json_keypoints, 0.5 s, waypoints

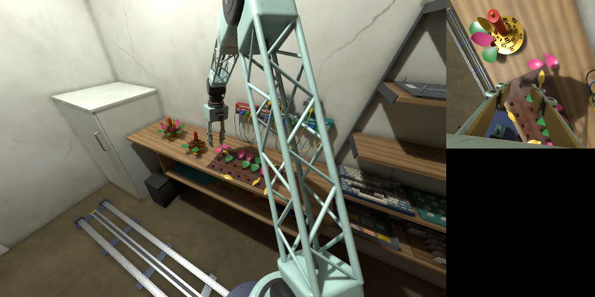R 824 -45 143, -2 3 -100, 16 -99 -3, 58. Base. Head -20 37. Camera 62 181 682, 75 -27 -60, -34 -94 0
{"arm": {"points": [826.6, -49.1, 263.3, 817.8, -7.0, 144.7, 830.0, -83.8, 142.1]}, "base": [0.0, 0.0, 0.000], "head": [-0.344, 0.640]}

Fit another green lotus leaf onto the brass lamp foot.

{"arm": {"points": [795.8, -96.3, 238.6, 813.2, -59.2, 119.3, 771.6, -125.0, 118.1]}, "base": [-0.1, 0.0, 0.000]}
